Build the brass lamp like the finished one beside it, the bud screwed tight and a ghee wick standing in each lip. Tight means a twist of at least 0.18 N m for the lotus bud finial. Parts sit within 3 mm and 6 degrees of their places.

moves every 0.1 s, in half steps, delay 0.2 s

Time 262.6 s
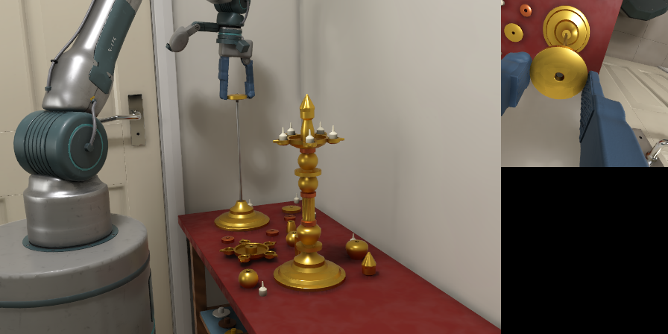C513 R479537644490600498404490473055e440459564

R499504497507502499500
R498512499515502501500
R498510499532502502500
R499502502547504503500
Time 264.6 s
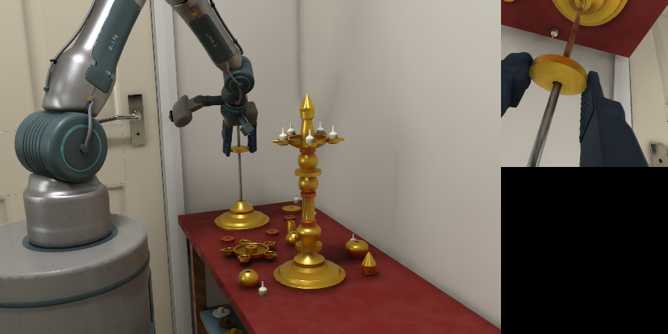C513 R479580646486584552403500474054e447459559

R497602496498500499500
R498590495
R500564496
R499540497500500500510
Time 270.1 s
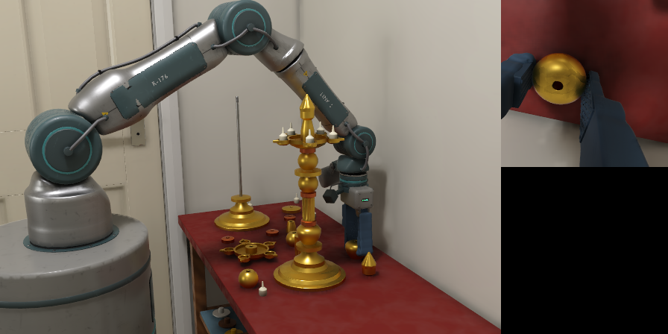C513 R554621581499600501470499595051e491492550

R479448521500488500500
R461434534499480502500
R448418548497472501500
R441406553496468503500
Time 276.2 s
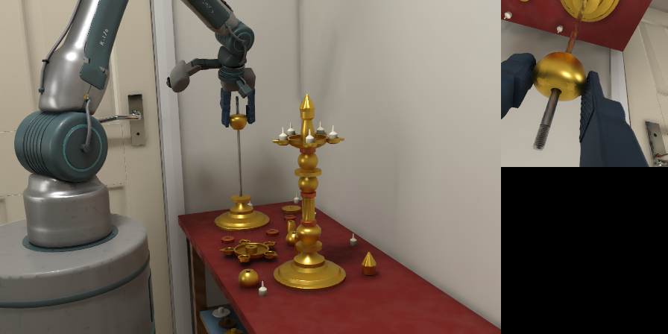C513 R479555646487588546404500473051e439451550

R500534496506502501500
R500552496498502499500
R500582496494500499500
R499602497
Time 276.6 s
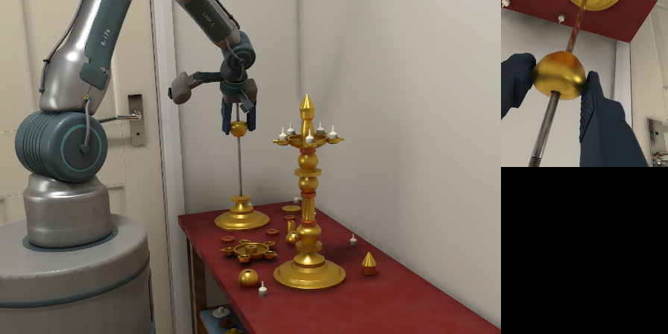C513 R479561646486584553403501474051e442453552

R499614497
R500614496
R500604496
R500588496
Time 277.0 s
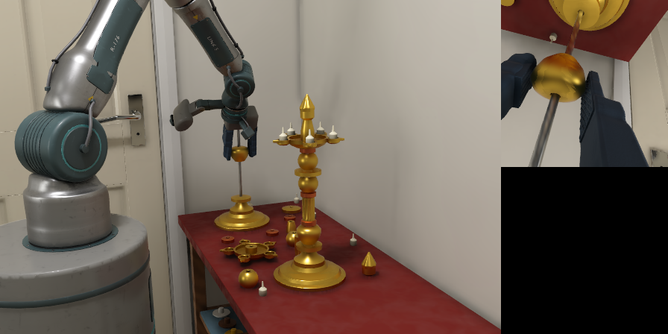C513 R480583646486585551404500474051e450461562

R500558496
R499536497501500498510
R497512496501502498509
hold
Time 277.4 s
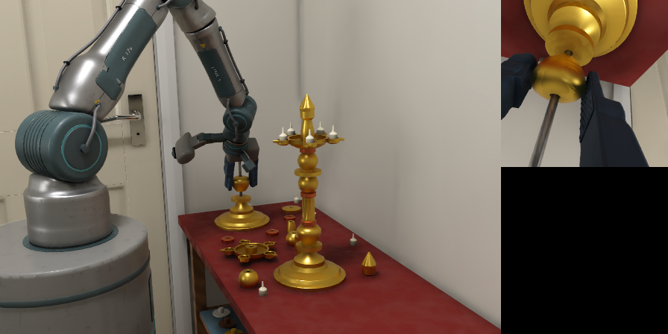C513 R480599646485585551404500473051e454468568

R497496496500500500500
hold
hold
hold
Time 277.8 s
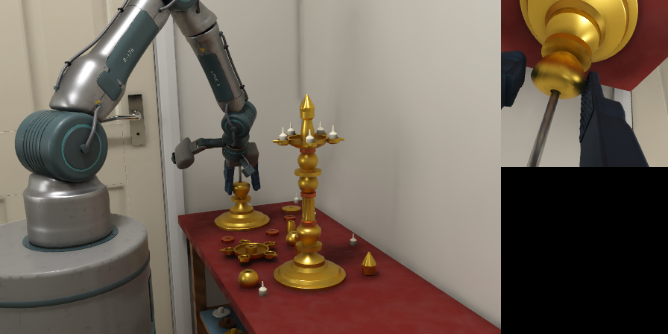C513 R479601646486585551404500474060e455469569

R499482484
R502466468
R510450447
R516446439500498500480
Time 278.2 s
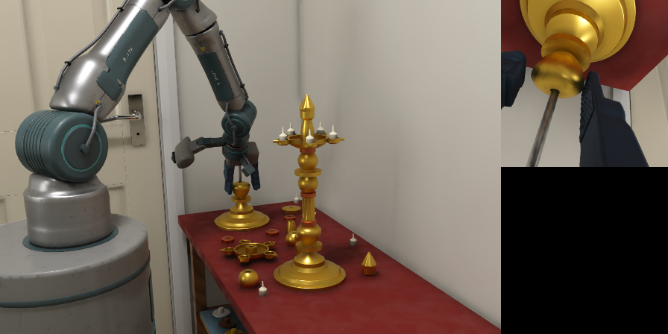C513 R480598643486585551404500474060e454467566

R530460448497494501500
R546482465493488501500
R573508487486478502500
R593524501479472498500
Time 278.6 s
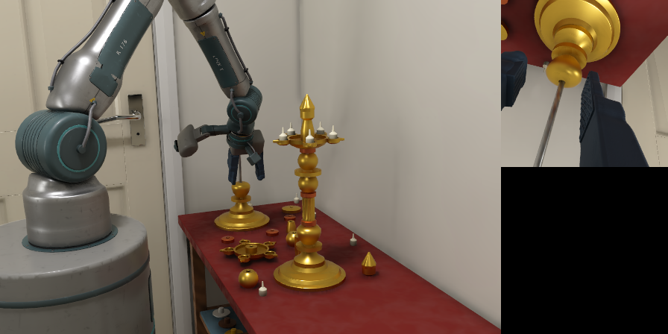C513 R485590633484585549405499470043e455462558

R593540514471470495500
R578550527467470491500
R561562539464472487500
R551570545464474483500
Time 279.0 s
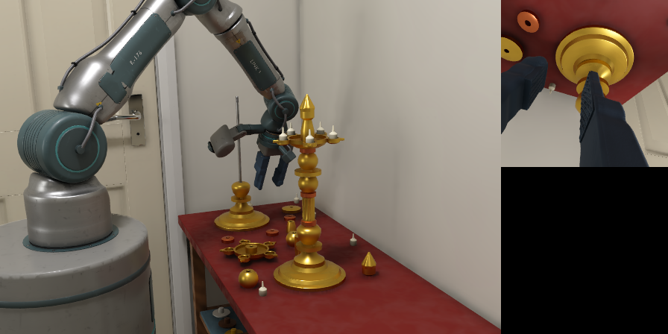C513 R503598636477593529413494451040e467476567

R542574541465476481500
R537570534468478480500
R526556519475482483500
R515540510484488488500
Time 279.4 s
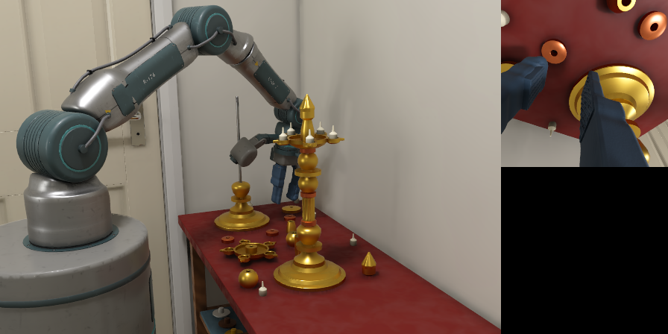C513 R514612644485599501421489439040e471498582

R505518503492494494500
hold
R498498499
hold
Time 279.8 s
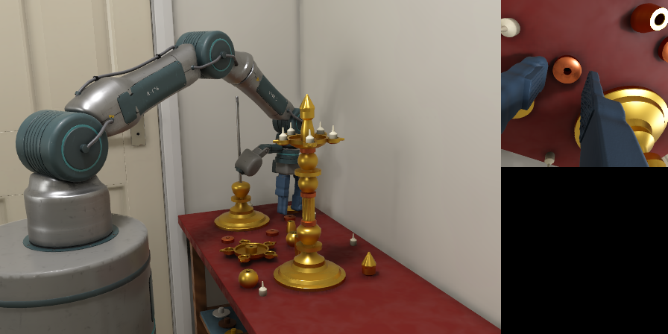C513 R516618645491599492424488436040e471506586

hold
hold
R498510499
R498522499
R498528499
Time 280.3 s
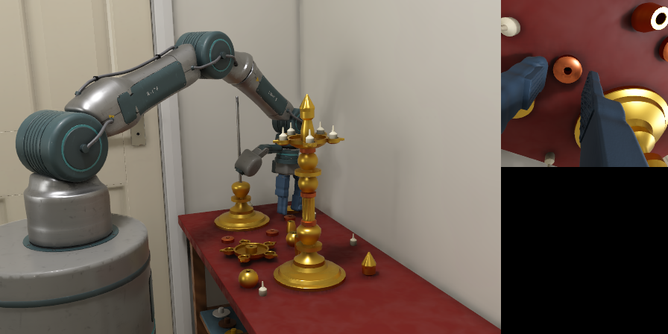C513 R516619645491599492424488436040e471506587

R500520500501500498483
R499510497
R499502497
R499500497
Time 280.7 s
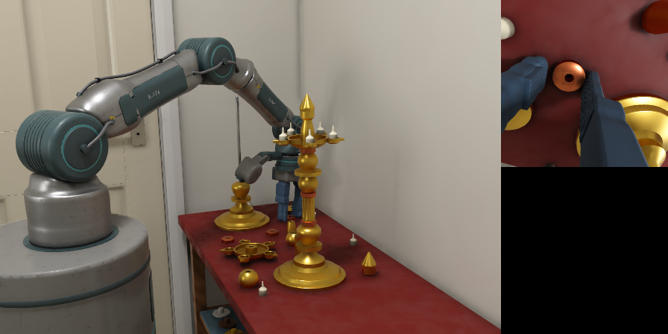C513 R516623646492599493424489436040e471509587

hold
hold
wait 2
R499480497
R496456498
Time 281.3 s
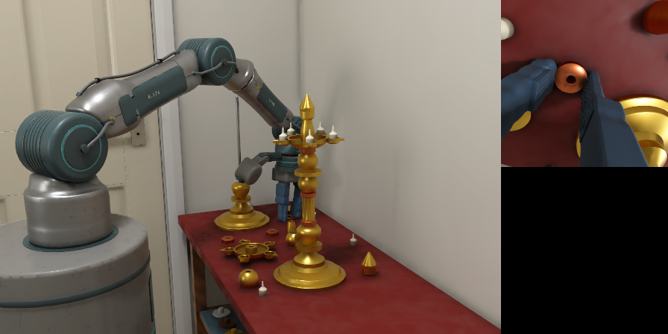C513 R516623646491599492424489436031e471509588

R489420499502500501500
R479394498502502501500
R471376495502506501500
R470370494501508503500
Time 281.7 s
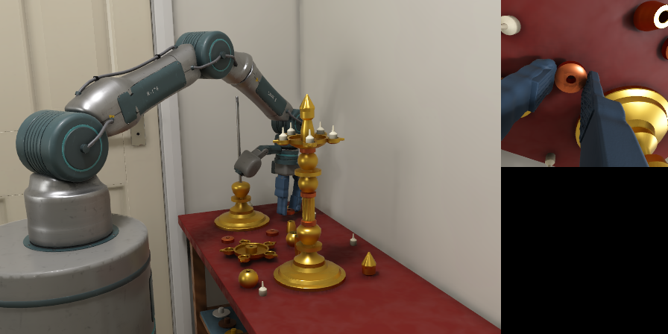C513 R515614646491599493424489436031e468500585

R471370495501510503500
R476370495501512503500
R478370494502514501500
R481368493502516501500
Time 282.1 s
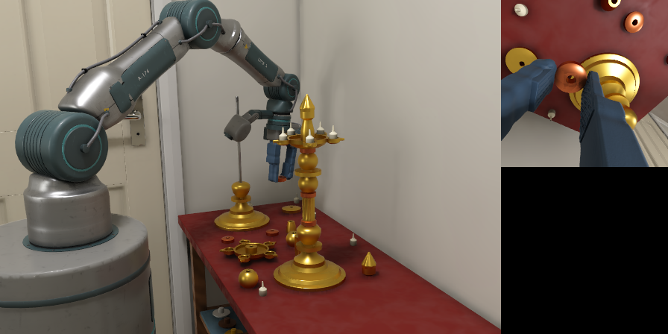C513 R509588645490599495420489441031e462484579

R480368495500518500500
R478368494499518502500
R474370494499518502500
R469374496500520500500
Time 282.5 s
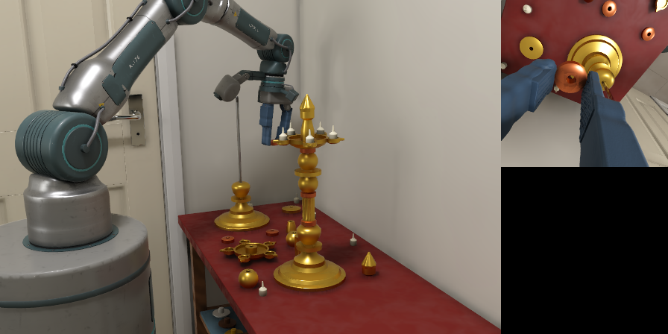C513 R505562644490599497414490451031e456473572

R452386499498522499500
R436402500498524499500
R424434501497520501500
R423468503497516501500
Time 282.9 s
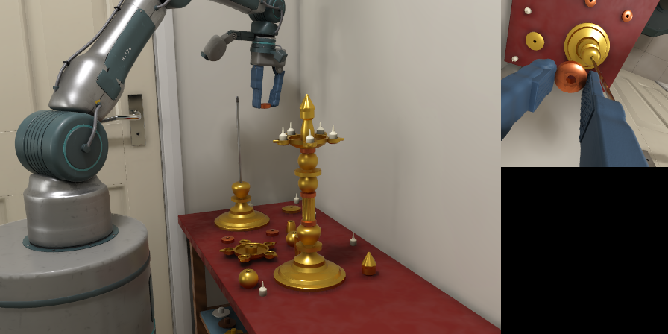C513 R499541644489599498408489462031e451467569

R437498503
R457508501497504501500
R479506498
hold
